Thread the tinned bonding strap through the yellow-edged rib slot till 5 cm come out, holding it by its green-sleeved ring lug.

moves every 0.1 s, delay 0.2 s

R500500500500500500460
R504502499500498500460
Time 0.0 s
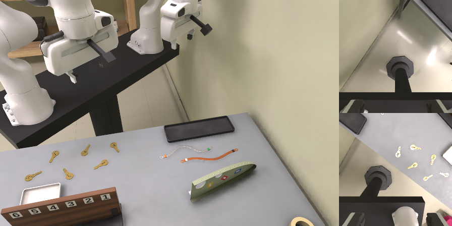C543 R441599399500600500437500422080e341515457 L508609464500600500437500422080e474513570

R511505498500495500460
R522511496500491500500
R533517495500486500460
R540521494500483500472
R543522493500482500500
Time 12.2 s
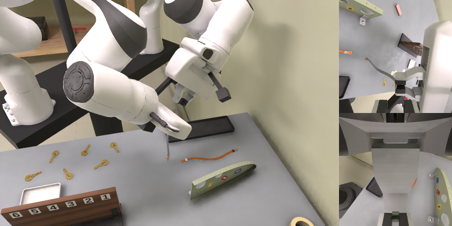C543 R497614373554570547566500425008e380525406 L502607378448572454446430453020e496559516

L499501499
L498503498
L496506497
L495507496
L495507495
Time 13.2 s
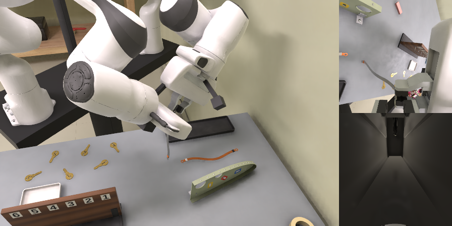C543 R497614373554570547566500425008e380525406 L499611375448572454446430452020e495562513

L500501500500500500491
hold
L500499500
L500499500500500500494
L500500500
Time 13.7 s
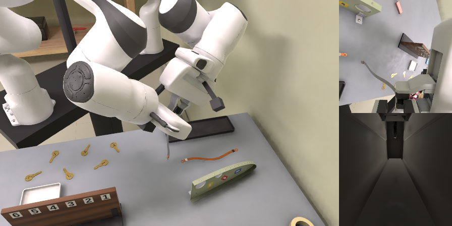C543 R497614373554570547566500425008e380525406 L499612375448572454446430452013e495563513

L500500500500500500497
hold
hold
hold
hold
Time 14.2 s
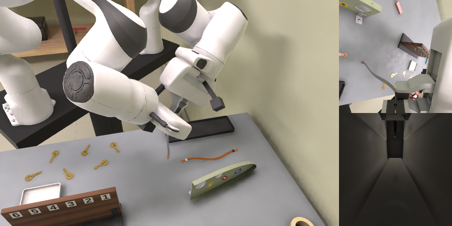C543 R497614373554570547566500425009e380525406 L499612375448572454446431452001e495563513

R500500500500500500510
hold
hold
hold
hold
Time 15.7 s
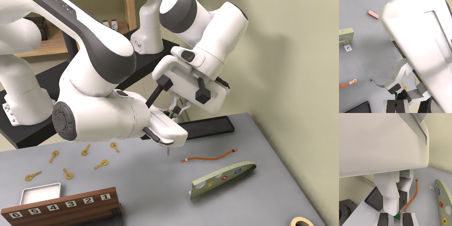C543 R497615373567546559566500425018e377529398 L499612375448572454416447513001e496564513

R500500500505500494500 L501500500479529482500
R499500500502500498482 L500499500484521487500
L500501500492511493500
hold
hold
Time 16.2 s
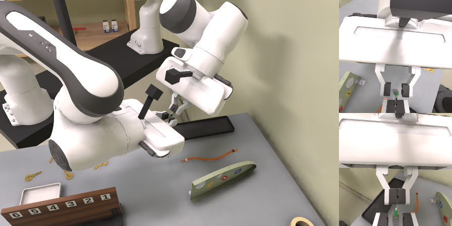C543 R497616373573526564566500425018e375535390 L499612374448572454432497574001e499565514

L500500500500499501500
hold
hold
hold
hold
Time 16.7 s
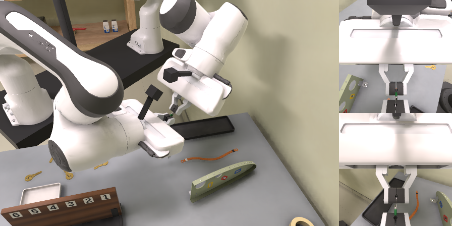C543 R497616373573526564566500425002e375535390 L499612375448572454434500575001e499564514

L500499500500500500519
hold
hold
hold
hold
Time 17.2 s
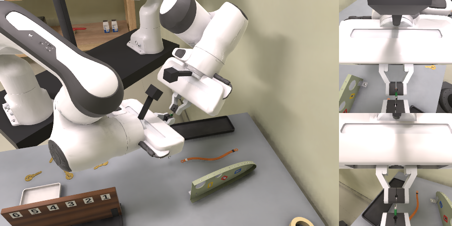C543 R497616373573526564566500425002e375535390 L499612375448572454434500575001e499564514

hold
hold
R499501499 L502498502
R498503498500501501500 L505494505
R498505497499504504500 L508488514501500498500
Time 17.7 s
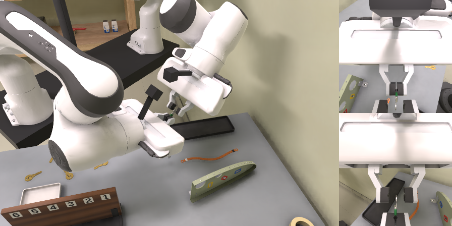C543 R497616373573526564566500425002e375535390 L499612375448572454434500575020e499564514

R498507497497508509500 L507485525503500496500
R499507499494512515500 L505484537506500494500
R500507499492516520500 L501488547508500491500
R501506500491519522500 L499490553509500489500e483450535
R501506499490520523500 L498490555510501489500
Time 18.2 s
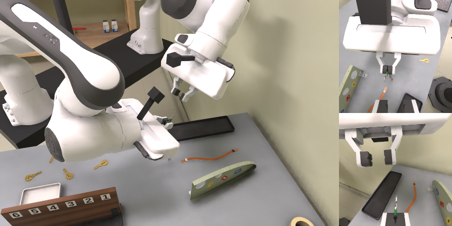C543 R496619372575538554557505418002e376531395 L502605385452576457434500575020e501550523

R501507499490520524500 L497490555511501489500
R501507499490520524500 L498491555511500489500
R501505498491519521500e519494528 L496490552509500490500
R503505498492518517500e520497526 L496491548508501492500
R506508496494519513500e520501519 L498492548509501492500
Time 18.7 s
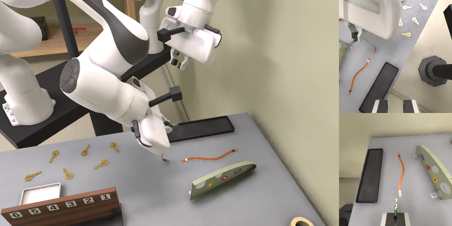C543 R496623371563575519520508402002e383523412 L501600415468590471434501575020e490526543

R510512492496522509500 L498491551509500491500
R514517489498525505500 L497490552509500491500
R517519488499526502500 L497491551509501491500
R517521487499526500500 L498492543508501492500
R517521487499526500500 L498494531506500494500
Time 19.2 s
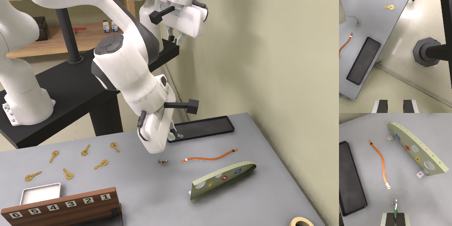C543 R499629367546588491478501402002e395525421 L499595443483597484434501575020e477515562

R517521487499527500500 L499497518504500497500
R518521487499527500500 L500499508
R517520487499526500500
R516519487498525500500
R514516489498521500500
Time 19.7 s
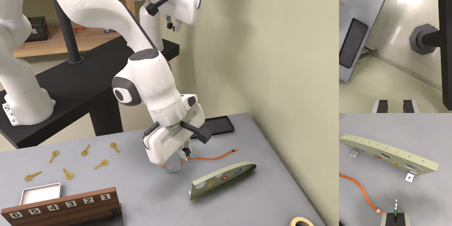C543 R508640360535589470433501426002e413536429 L498593458492599493434500575020e469513573

R510511493499515500500
R505506496499509500500
R502503499 L499500500
hold
hold
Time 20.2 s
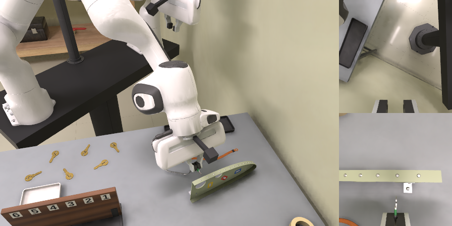C543 R514647354522588459412500453002e425548438 L498593457492599493434500575020e470513573

R500500499
hold
hold
R502503500
R504507501499500499500
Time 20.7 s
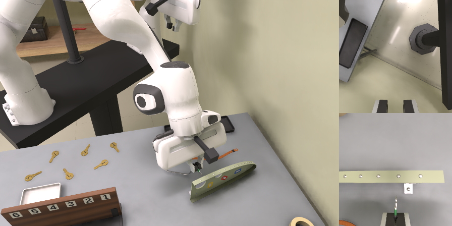C543 R515647354522588458412500453002e426549438 L498593457492599493434500575020e469513573

R507511501498500499500
R510513501497500498500
R510514499497500499500
R507512498498500499500
R504506497
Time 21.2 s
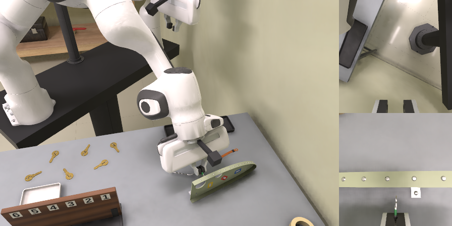C543 R518652355523587456412500453002e428553438 L498593457492599493434500575020e469513573

R502503497
hold
hold
hold
R501500499
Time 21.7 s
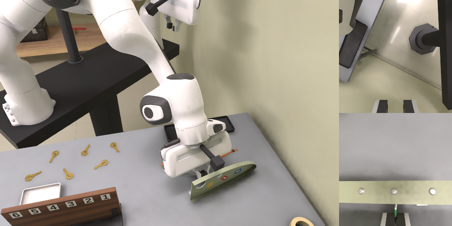C543 R520655353524586455412500453002e430557438 L498593457492599493434500575020e469513573

R502500497
R502500494
R503500492
R504500492
R503500492
R503500494
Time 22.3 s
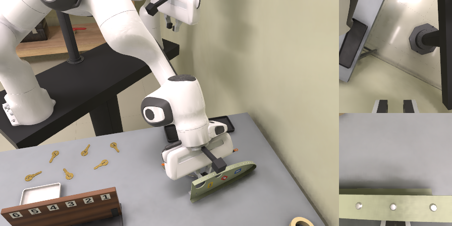C543 R521655351524586455412500453002e431558436 L498593457492599493434500575020e469513573

R502501496
R501501498
hold
R500500499
hold
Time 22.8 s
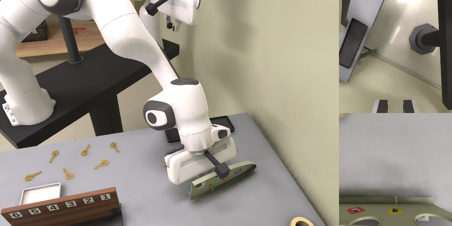C543 R522655349524586455412500453002e431560434 L498593457492599493434500575020e469513573

hold
R500500499499500500524
hold
R500500499500500500500
hold
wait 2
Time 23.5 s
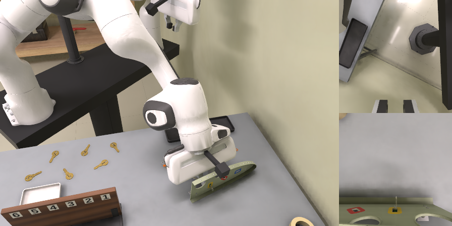C543 R522655348524586454412500453002e431560434 L498593457492599493434500575020e469513573

hold
hold
R499497499
R499493499501500501500
R500484501505500502500
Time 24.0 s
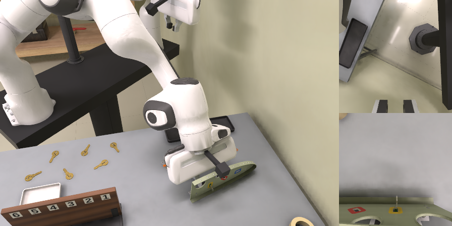C543 R522655349524586454412500453026e431560434 L498593457492599493434500575020e469513573

R500476502510500504500
R499469502516500506500
R499468502521499507500
R500469496524499504500
R501474490525501500500
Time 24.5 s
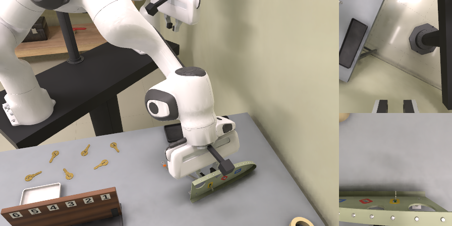C543 R522646349519593467412501453026e427553430 L498593457492599493434500575020e469513573

R502483482525502496500
R503493478523503494500
R503508480520503495500
R504518487516501496500
R503525494513499497500
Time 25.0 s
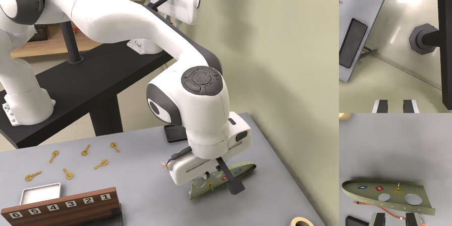C543 R523635342520598508411521459026e422556411 L498593457492599493434500575020e469513573

R502528500511498498500
R502527504510498500500
R503523506509497501500
R502519505507498501500
R502516505505499501500
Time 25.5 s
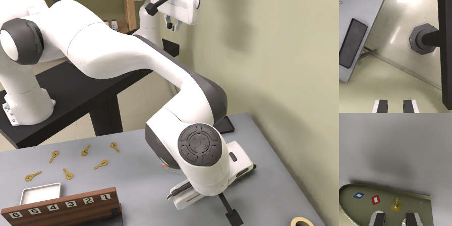C543 R524647340522592531412533465026e423574399 L498593457492599493434500575020e469513573

R502511506503499501500
R502510506
R501506503
R501504502501500500474
hold
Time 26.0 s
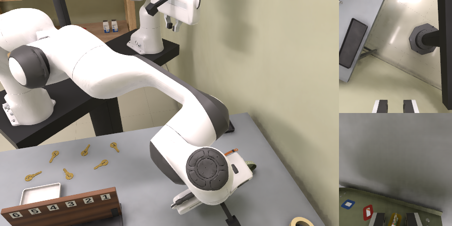C543 R525654342519590539413534465026e423586396 L498593457492599493434500575020e469513573

R500501500500500500500
R500500500
hold
hold
hold
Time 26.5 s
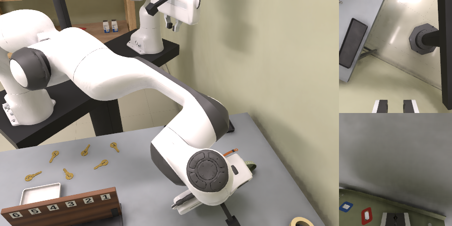C543 R525655343519590539413534465001e423587396 L498593457492599493434500575020e469513573

hold
R501500499499500500500
R502500498498501500500
R503500495496501500500
R503499493494500499500
R502500490493496497500
R500500486492492496500
